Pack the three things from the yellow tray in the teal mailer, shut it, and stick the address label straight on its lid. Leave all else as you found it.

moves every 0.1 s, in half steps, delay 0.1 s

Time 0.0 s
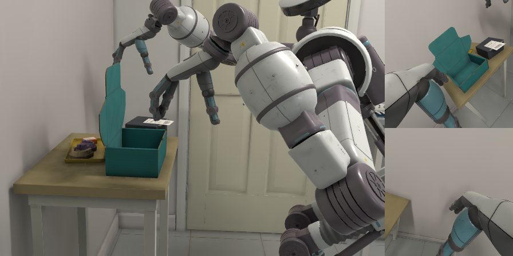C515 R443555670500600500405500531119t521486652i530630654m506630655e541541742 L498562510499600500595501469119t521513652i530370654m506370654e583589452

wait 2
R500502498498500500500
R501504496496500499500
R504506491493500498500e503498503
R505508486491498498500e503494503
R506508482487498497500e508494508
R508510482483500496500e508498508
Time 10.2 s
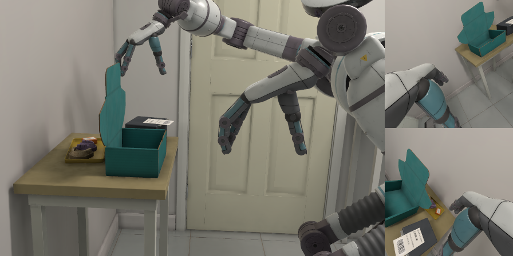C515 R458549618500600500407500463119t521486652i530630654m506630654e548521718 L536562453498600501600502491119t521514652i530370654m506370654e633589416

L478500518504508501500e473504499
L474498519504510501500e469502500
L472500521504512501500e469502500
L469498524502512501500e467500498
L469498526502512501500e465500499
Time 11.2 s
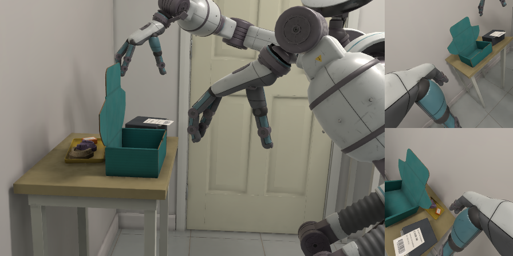C515 R458549618500600500407500463119t521486652i530630654m506630654e548521718 L520561466497600507595505469119t521514652i530370654m506370654e614588415

L465494534502514501500e457492501
L465494534502514501500e459490500
L465494534502514501500e459490500
L465490534502516501500e459486500
L465492534502516501500e457488502
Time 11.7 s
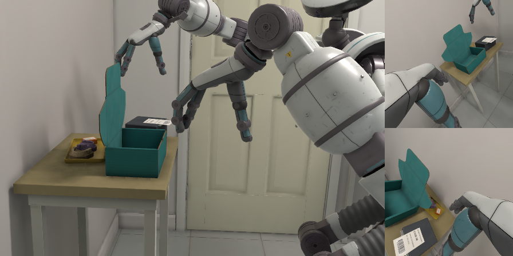C515 R458549618500600500407500463119t521486652i530630654m506630654e548521718 L512559474498600509591506458119t521514652i530370654m506370654e605585415

L467492533500514502500e459486502
L467492531500512502500e461484502
L469490531500512502500e465478499
L470490530500512502500e467476500
L472490528500512502500e466476502
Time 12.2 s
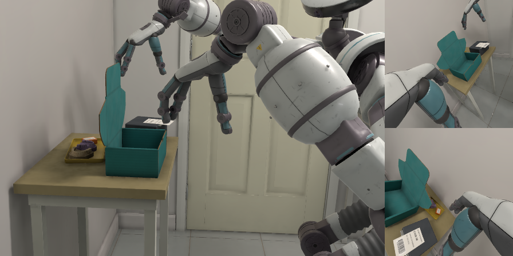C515 R458549618500600500407500463119t521486652i530630654m506630654e548521718 L503557483498600509584506447119t521514652i530370654m506370654e594579414

L471492526499512502500e468474502
L471494524498510500500e471472499
L472492521498508500500e475470498
L474492521500508500500e475474500
L478492518500508500500e479472499
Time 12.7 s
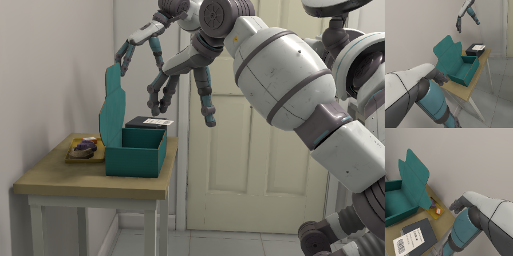C515 R458549618500600500407500463119t521486652i530630654m506630654e548521718 L495554490499600507578505438119t521514652i530370654m506370654e584570414

L477494514498508500500e484466496
L478494512499506502500e487468497
L480494509499506502500e491470496
L482496509498506500500e487470499
L481496505498504500500e489468499
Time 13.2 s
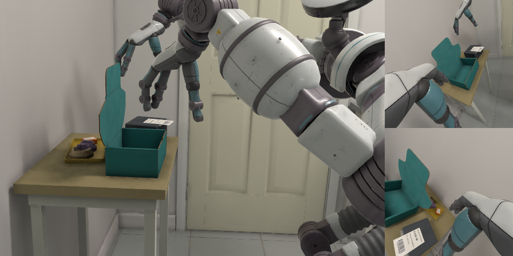C515 R458549618500600500407500463119t521486652i530630654m506630654e548521718 L489553494499600505574504432119t521514652i530370654m506370654e580562414

L480496503498502500500e491470498
L482496501498502500500e499470494
L484496500498502500500e497472497
L485496498498502500500e499476496
L487498497e498478499
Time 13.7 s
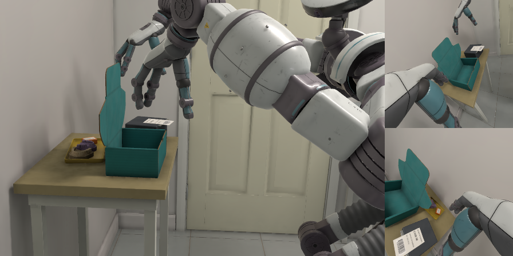C515 R458549618500600500407500463119t521486652i530630654m506630654e548521718 L484551495500600503572502430119t521514652i530370654m506370654e578555413

L489498497498502500500e503478495
L488498495e500478498
L488498495e500482498
L490498494e503486497
L493500496498500500500e503484497
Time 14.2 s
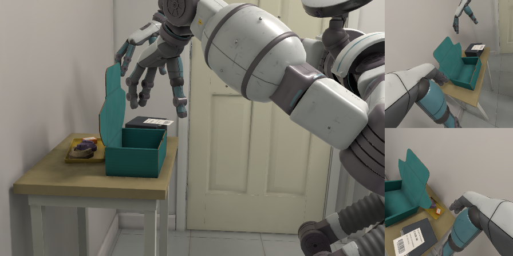C515 R458549618500600500407500463119t521486652i530630654m506630654e548521718 L481551494500600501571501430119t521514652i530370654m506370654e578550413

L493500496e503484497
L493498496e503488497
L495498495e500492500
L495500495e500494500
Le500494500
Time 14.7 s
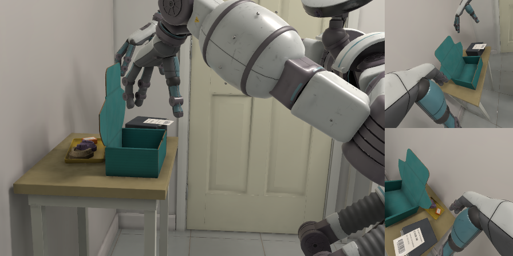C515 R458549618500600500407500463119t521486652i530630654m506630654e548521718 L479551493500600500571500429119t521514652i530370654m506370654e578547412

L498500499
L500498498
hold
hold
hold
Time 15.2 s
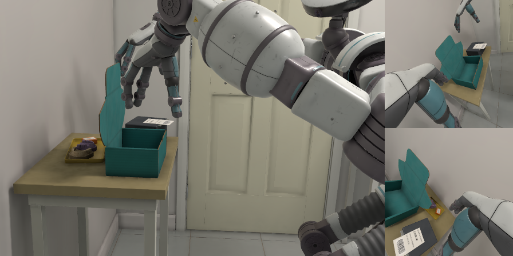C515 R458549618500600500407500463119t521486652i530630654m506630654e548521718 L479551492500600500571500429119t521514652i530370654m506370654e579547412

R483516492t500502501i500498501m500498500 Lt500498501i500502501m500502500
R467530482498498500500t500505501i500494501m500494500 Lt500495501i500506501m500506500
R457540476498496499500t500509501i500492501m500491500 Lt500492501i500508501m500509500
R457540476498496499500t500510501i500491500m500489500 Lt500490501i500509500m500511500
R457538478498496500500t500510500i500490500m500489500 Lt500489500i500510500m500511500
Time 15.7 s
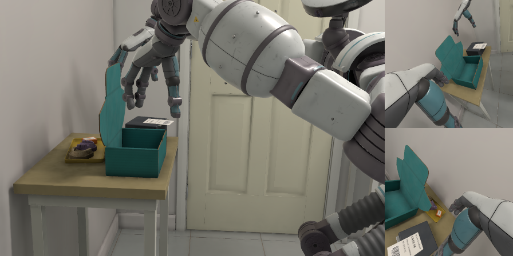C515 R450556614501600499408501461105t522495653i530620655m506621654e542524714 L479551492500600500571500430105t522505653i530380655m506379654e579547412

R459536477496496501500t500510500i500490500m500489500 Lt500489500i500510500m500511500
R459536477496496501500t500511500i500490500m500489500e475514475 L500500500t500489500i500510500m500511500
R459538475496496501500t500511500i500490500m500489500 Lt500490500i500510500m500511500
R457538478496496501500t500511500i500489500m500489500 Lt500489500i500511500m500511500
R459538477496494501500t500510500i500489500m500490500 Lt500490500i500511500m500511500
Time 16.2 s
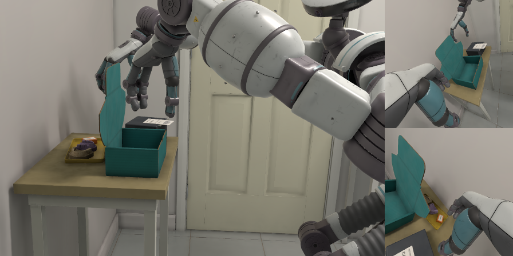C515 R440566607501600496410500457071t522512653i530604655m506603654e536529707 L479551492500600500571500430071t522488653i530396655m506397654e579546412

R457536478496494501500t500503500i500496500m500495500 Lt500490500i500511500m500511500
R459536477496494501500t500502500i500496500m500496500 Lt500491500i500511500m500511500
R460538479496496501500t500502500 Lt500491500i500505500m500505500
R459540477496496501500t500499500i500499500m500499500e479518472 Lt500502500m500501500
R460538479496494501500t500504500i500496500m500498500 Lt500495499i500506499m500503499
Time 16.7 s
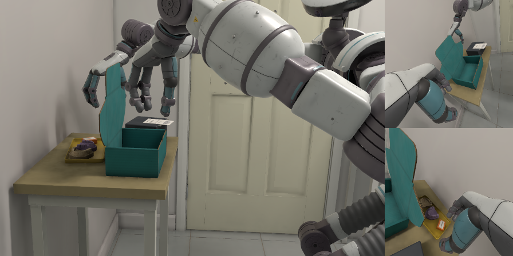C515 R429575602502600493412498453059t522517653i530597655m506597654e529535700 L479551492500600500571500430046t522476653i530409655m506409655e579547412

R462538479496494501500t500501500i500499500m499500500 Lt499500500i500502500m500502500
R462538481496494501500t500502500i500499500m500499500 Lt500495500i500502500m500502500
R464538480496496501500i500502500m500501500 Lt500493499i500504499m500502500
R472538486496496501500 Lt500499500i501500500m500501500
R481536490496496501500 Lt499500500i500499500
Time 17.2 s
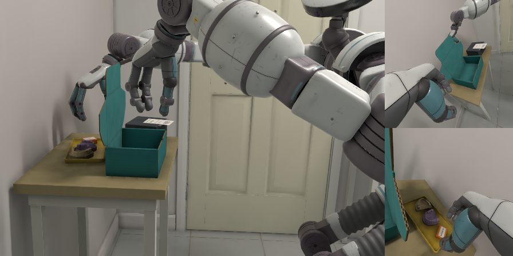C515 R420584597502599490414497449057t522519653i530596655m506596654e525540694 L479551492500600500571500430037t522471653i530414654m506412654e579547412

R488536495 Lt500502500
R490530494498498500500e496512493
R495520495
hold
hold
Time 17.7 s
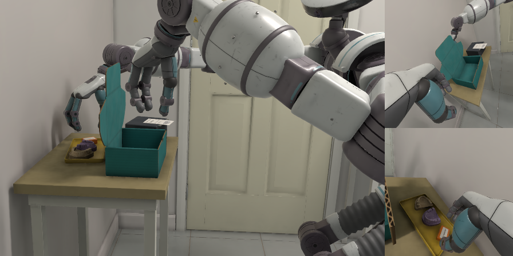C515 R417592595503599488415496447057t522519653i530596655m506597654e523545691 L479551492500600500571500430040t521472653i530412654m506412654e579547412

hold
R500520502
R499538502
R499544502
R498532500
R500526500
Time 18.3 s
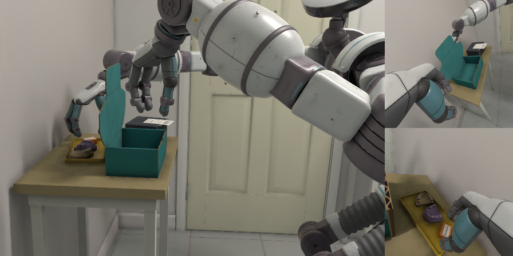C515 R417598596503599488415496447057t522519653i530596655m506597654e524549691 L479551492500600500571500430040t521472653i530412654m506412654e579547412

R502524500
R500514500
R500506500
hold
Rt500502500i500498500m500498500
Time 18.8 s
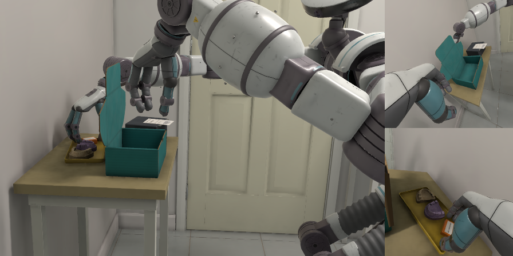C515 R417602596502599488415496447057t522519653i530596655m506597654e524550691 L479551492500600500571501430040t521472653i530412654m506412654e579547412

Rt500505500i500494500m500495500
Rm500495500
Rt499505500i500494500m500495500
Rt499504500i500494500m500495500
Rt500504500i500494500m500495500
Rt500505500i500494500m500495500
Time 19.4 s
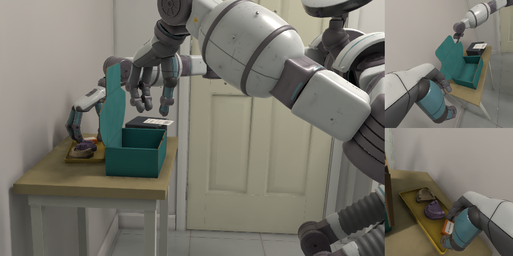C515 R417602596502599488415496447044t521525653i530588655m506590654e524550691 L479551492500600500571500430040t521472653i530412654m506412654e579547412

Rt500500499i500499500m500495500
Rt500503499i500497499m500499499
Rt501509498i500494498m500499499
Rt501515498i500491498m500498499
Rt501517497i500490498m500496499
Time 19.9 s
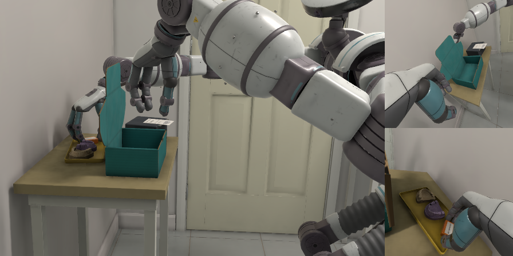C515 R417602596502599488415496447040t521526653i530585654m506586654e524550691 L479551492500600500571500430040t521472653i530412654m506412654e579547412

Rt501515497
R500492500
R500482500e500484502
R500464500e501476504
R500454500e498478500
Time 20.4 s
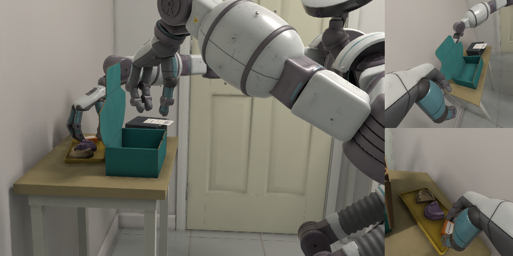C515 R417601596502599488415496447038t521527653i530585655m506586654e524549691 L479551492500600500571500430040t521472653i530412654m506412654e579547412

R500466500e498488499
Re500492500
hold
hold
R526480514497494505500
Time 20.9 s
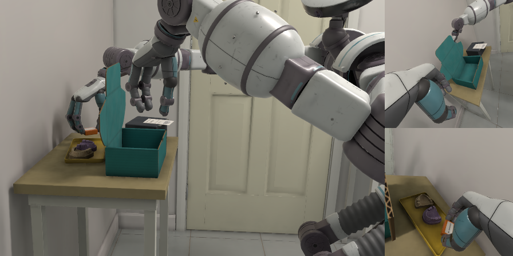C515 R417594596502599488415496447038t521527653i530585655m506586654e524546691 L479551492500600500571501430040t521472653i530412654m506412654e579547412

R555460530492486508500
R577444543490482511500
R583442545490480509500e565494585
R585440543490480509500e563492577
R586442538491478506500e563494571
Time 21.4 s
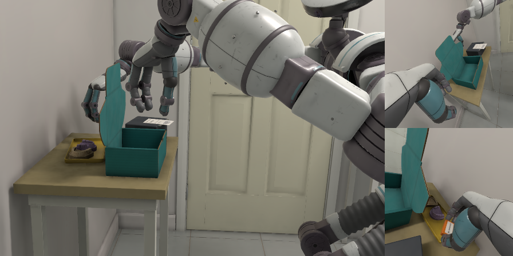C515 R433583604496598482423486437038t521527653i530585655m506586654e538545710 L479551492499600500571501429040t521472653i530412654m506412654e579547412

R589444533493478506500e561496563
R591444525493476506500e557496554
R593450508495476503500e545494540
R592460487496476501500e532494527
R582476459500476500500e511496510
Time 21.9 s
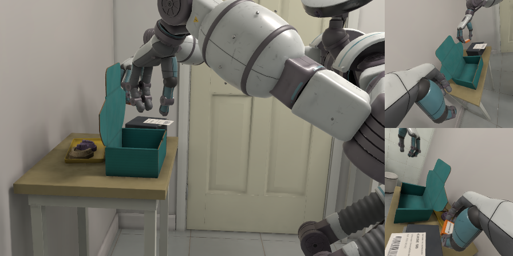C515 R453570609494597476437478426038t521527653i530585655m506586654e549544721 L479550492499600500571501430040t521472653i530412654m506412654e579547412

R572490434502476500500e490498492
R557504414503474497500e463502468
R544514402505472497500e444504448
R528520396505470497500e432506435
R516522393507470496500e424504420
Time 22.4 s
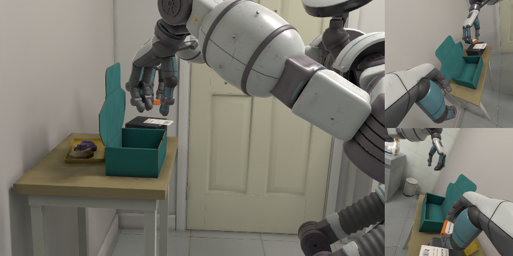C515 R471568592499597478455480413038t521527653i530585655m506586654e545544717 L479551492500600500571500430040t521472653i530412654m506412654e579547412

R508524391509470496500e421504408
R504526392512472497500e423502400
R498532395511472495500e429504396
R495536404511472495500e437506398
R494544427510476498500
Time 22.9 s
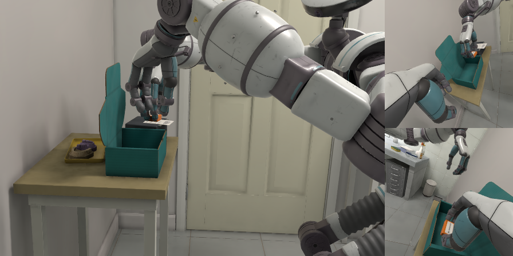C515 R473576562508599488481490402038t521527653i530585655m506586654e522545688 L479551492500600500571500430040t521472653i530412654m506412654e579547412

R497554453508482498500
R499568480504490499500
R500578494e500538494
R500576502e505534505
R500562502
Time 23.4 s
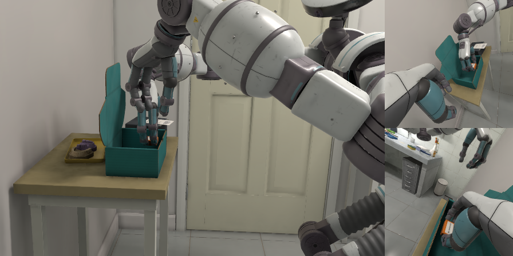C515 R472590553511599494492495400038t521527653i530585655m506586654e519551680 L479551492500600500571500430040t521472653i530412654m506412654e579547412

R500546500
R500530500t501510498i500492498m500496499
R500516500t500504500i500497500m500499500
Rt500499500i500501500m500501500
hold
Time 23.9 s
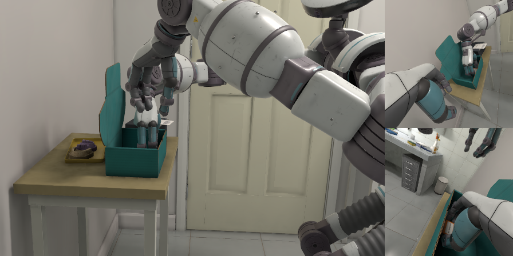C515 R472602554511599494492495400040t521526653i530586655m506587654e519557681 L479551492500600500571501430040t521472653i530412654m506412654e579547412

Ri500501500m500501500
R500500500t500499500i500501500m500501500
Rt500497500i500503500m500503500
Rt500496500i500504500m500504500
Rt500498500i500504500m500504500
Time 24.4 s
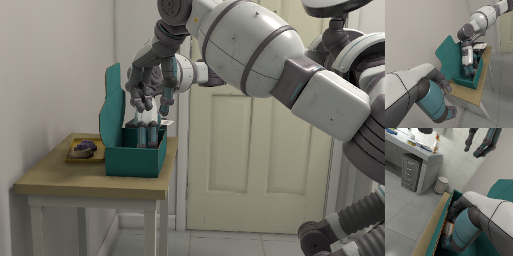C515 R472602554511599494492495400045t521523653i530589655m506590654e519557681 L479551492500600500571500430040t521472653i530412654m506412654e579547412

Ri500504500
Rt501501500i500502500
hold
hold
R500452500t500501500
R498406500t500499500i500502500m500502500e494448501
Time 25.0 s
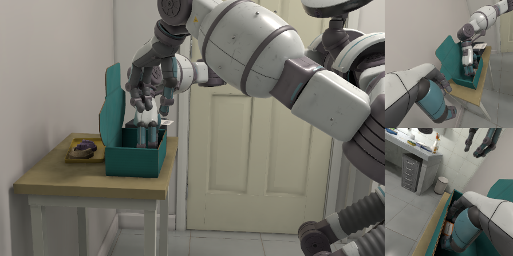C515 R472601554511599494492495400050t521523653i530593655m506593655e519556681 L479551492500600500571500430040t521472653i530412654m506412654e579547412

R499378502499500502500t500495500i500505500m500505500e495436503
R498384507497500503500t500492500i500508500m500508500e497444505
R491386515495500503500t500490500i500510500m500510500e500452508
R486386518493498504500t500491500i500509500m500509500e502452510
R481388521493498506500
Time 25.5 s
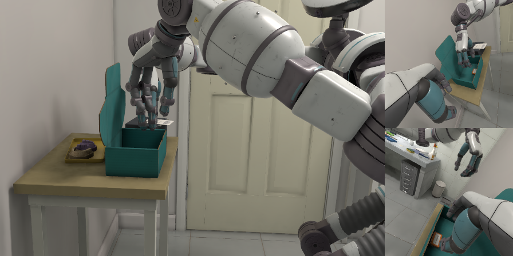C515 R471571555508599491492492401068t521514653i530603655m505602655e519541682 L479551492500600500571501430040t521472653i530412654m506412654e579547412

R477388524493498506500
R473390525495498505500e499456496
R467392525495498505500t500499500e498450492
R456396523495498505500e496450484
R447404526497498505500e492458475
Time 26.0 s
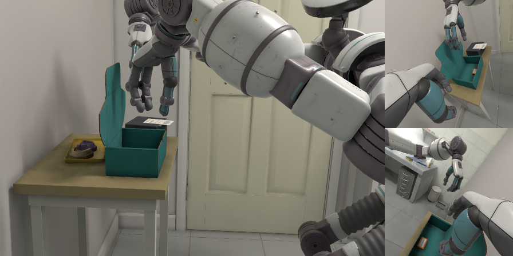C515 R464542561503599485495486401076t521510653i530606655m505606655e519530681 L479551492500600500571500430040t521472653i530412654m506412654e579547412

R430418526498496507500e486460462
R418442525500496506500e484468454
R406474521500496506500e481478447
R404512520501496504500e481492447
R410550520503496505500 Le498500500
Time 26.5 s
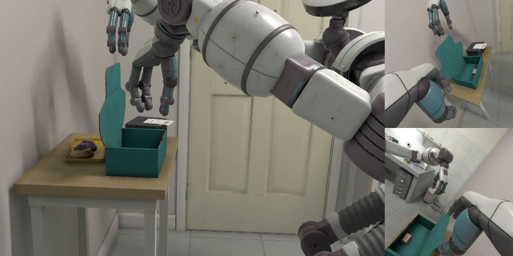C515 R446526567499599483499483401077t521509653i530606655m505606655e516523672 L479551492500600500571500430040t521472653i530412654m506412654e579546412

R419574520504496507500
R435594520504494507500
R449606519505494505500
R459612517508494506500e493544487
R465614517508494506500e496546493
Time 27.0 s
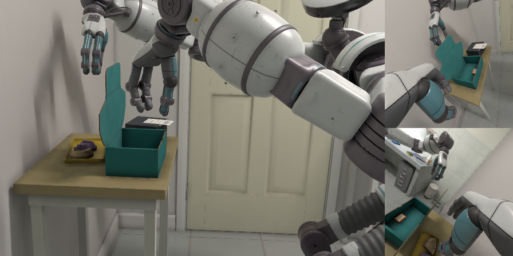C515 R427545573497599486504486401077t521509653i530606655m505606655e512531663 L479551492499600500571500430040t521472653i530412654m506412654e579546412

R471614517508494506500e497546495
R478614518508492506500e499546496
R481612515508492506500e499544494
R485608514507494504500e499544494
R490598509507494504500e501540496
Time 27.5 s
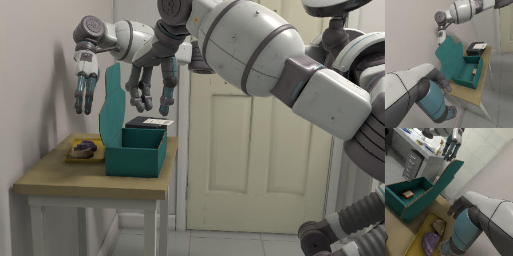C515 R419578578492599492512493401077t521509653i530606655m505606655e511545661 L479551492499600500571500430040t521472653i530412654m506412654e579546412

R495580505
R499544502502498501500
R500518502
hold
hold
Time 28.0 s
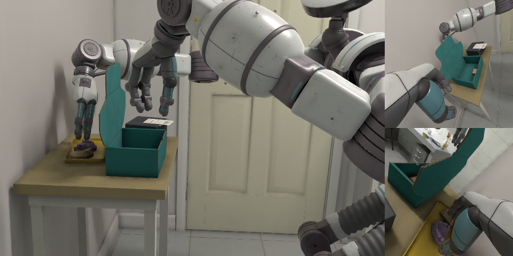C515 R418592579491599495515497401077t521509653i530606655m505606655e511550660 L479551492500600500571500429040t521472653i530412654m506412654e579546412

R501516498
R503534497500502502500
R504540499
R500530502
R499516511
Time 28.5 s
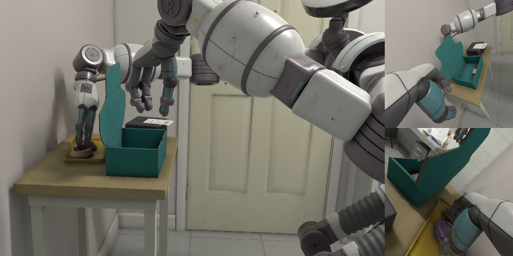C515 R419598579490599496514497401077t521509653i530606655m505606655e512554662 L479551492500600500571500430040t521472653i530412654m506412654e579546412

R497506521
R497500528
R496500526
R496500517
hold
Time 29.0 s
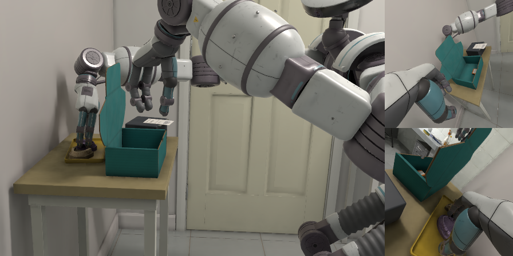C515 R418599584490599495514497401077t521509653i530606655m505606655e513554664 L479551492500600500571501429040t521472653i530412654m506412654e579546412

R502500491e497492497
R505502478
R504516483
R500532494
R499528502
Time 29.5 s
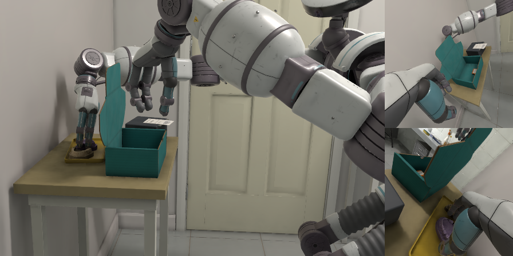C515 R419601582490599496514497401077t521509653i530606655m505606655e513555663 L479551492499600500571501430040t521472653i530412654m506412654e579546412

hold
hold
Rt500503501m500498500
Rt501506501i500497500m500495500
Rt500505500
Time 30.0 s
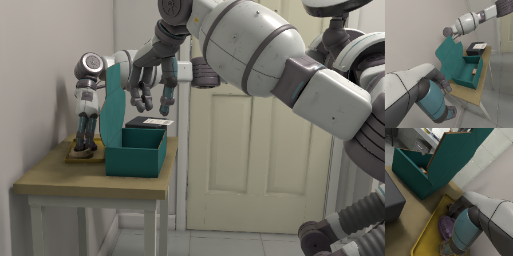C515 R418603582490599496514498401074t521510654i530606655m506604655e513555663 L479551492499600500571501429040t521472653i530412654m506412654e579546412

Rt500504500i500497500m500495500
R500508500i500496500m500495500
Rt501504500m500495500
Ri500496500m500495500
Ri500495500m500495500
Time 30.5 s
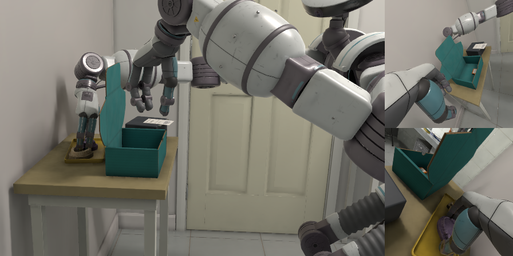C515 R418603582490599497514498401067t521512653i530601655m506598655e513555663 L479551492499600500571501430040t521472653i530412654m506412654e579546412

Rt501500500m500499500
Ri500495500
Ri500494500
hold
Rt501505500i500498499m500498499
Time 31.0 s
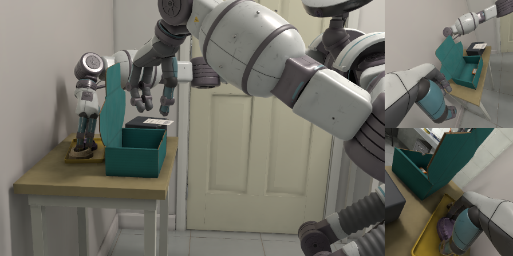C515 R418603582490599496514498401064t521511653i530595655m506596655e513556663 L479551492499600500571501430040t521472653i530412654m506412654e579546412

Rt501510500i500495499m500497499
Rt501516499i500493498m500495499
Rt501516499i500493499
R500506500t502516499i500491499m500494499
R500498500t502516499
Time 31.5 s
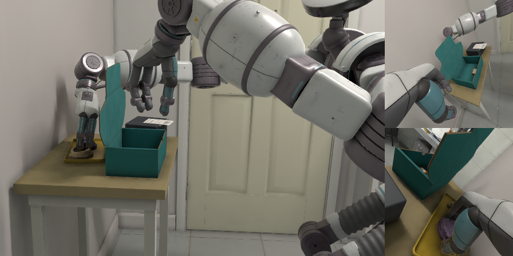C515 R418603582490599497514498401059t520514653i530593654m505594654e513555663 L479551492499600500571501429040t521472653i530412654m506412654e579546412

R500486500
R500462500
R500446500
R500460500t501515499i499488498m501495500e496474501
hold
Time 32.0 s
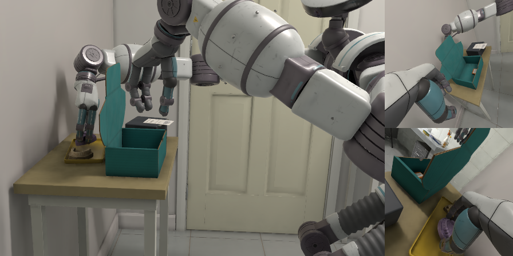C515 R418595582490599496514497401056t521516653i530593655m505592654e512552663 L479551492499600500571501429040t521472653i530412654m506412654e579546412

R498500500
hold
Rt501511498i500494499m500493499
Ri500495499m500493499
Rt499497501i500503502m500499501
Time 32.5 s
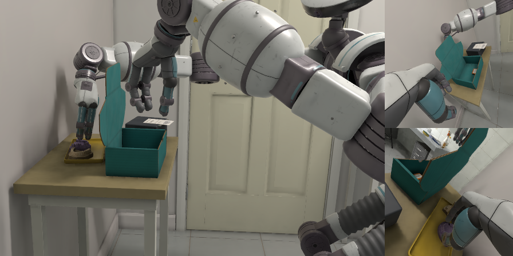C515 R418594582490599496514497401025t523535651i530578652m506582653e512551663 L479551492500600500571500429040t521472653i530412654m506412654e579546412

R500504500t499497502i500502502m500499501
Rt499499502i500501502m500497501
Rt499503500i500497500
Rt500506500i500496500m500495500
Rt500505500i500495500m500495500
